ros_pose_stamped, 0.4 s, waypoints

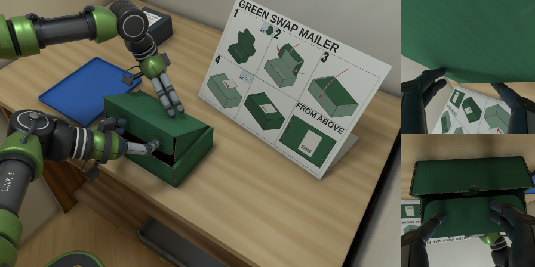R 412 -45 124, 78 22 -59, -27 96 0, 80, tips 0 -49 145, 12 48 147, -12 48 147. L 544 -20 101, -6 -73 -68, 46 58 -67, 81, tips 0 50 145, 12 -49 146, -12 -48 147. Base. Camera 164 -521 724, 45 48 -75, 73 -68 0
right_pose: {position: {x: 0.4123, y: -0.0450, z: 0.1242}, orientation: {x: -0.122, y: 0.882, z: 0.062, w: 0.451}}
right_gripper: {position: 0.0802}
right_thumb: {thumb_x: 0.0000, thumb_y: -0.0491, thumb_z: 0.1453}
right_index: {index_x: 0.0115, index_y: 0.0484, index_z: 0.1468}
right_middle: {middle_x: -0.0115, middle_y: 0.0480, middle_z: 0.1466}
left_pose: {position: {x: 0.5441, y: -0.0199, z: 0.1007}, orientation: {x: 0.227, y: 0.887, z: -0.395, w: 0.069}}
left_gripper: {position: 0.0807}
left_thumb: {thumb_x: 0.0000, thumb_y: 0.0497, thumb_z: 0.1453}
left_index: {index_x: 0.0115, index_y: -0.0485, index_z: 0.1462}
left_middle: {middle_x: -0.0115, middle_y: -0.0476, middle_z: 0.1466}
base: {forward: 0.0000, left: 0.0000, turn_left: 0.000}

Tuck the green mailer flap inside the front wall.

right_pose: {position: {x: 0.4041, y: -0.0460, z: 0.1068}, orientation: {x: -0.127, y: 0.882, z: 0.064, w: 0.450}}
right_gripper: {position: 0.0799}
right_thumb: {thumb_x: 0.0000, thumb_y: -0.0489, thumb_z: 0.1454}
right_index: {index_x: 0.0115, index_y: 0.0487, index_z: 0.1468}
right_middle: {middle_x: -0.0115, middle_y: 0.0479, middle_z: 0.1468}
left_pose: {position: {x: 0.5370, y: -0.0212, z: 0.0950}, orientation: {x: 0.261, y: 0.886, z: -0.361, w: 0.132}}
left_gripper: {position: 0.0794}
left_thumb: {thumb_x: 0.0000, thumb_y: 0.0487, thumb_z: 0.1453}
left_index: {index_x: 0.0115, index_y: -0.0482, index_z: 0.1464}
left_middle: {middle_x: -0.0115, middle_y: -0.0479, middle_z: 0.1465}
base: {forward: 0.0001, left: 0.0000, turn_left: 0.000}
